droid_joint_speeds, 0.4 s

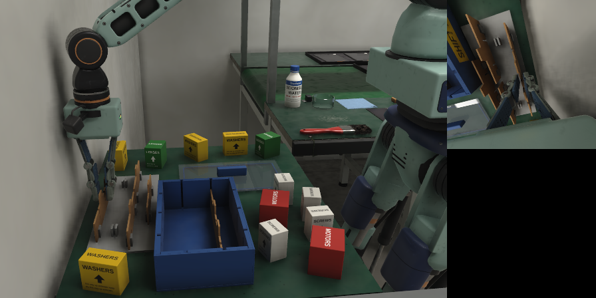R joints 7 77 27 51 -31 57 -73, 689 46 811, 0 0 -100, 100 1 0, 13. Torso joints 430. Camera 530 822 1217, -10 -92 -39, -99 11 0

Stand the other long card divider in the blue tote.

[0.00, 0.00, 0.00, -0.01, 0.00, 0.01, 0.00, 1.00, 0.000]
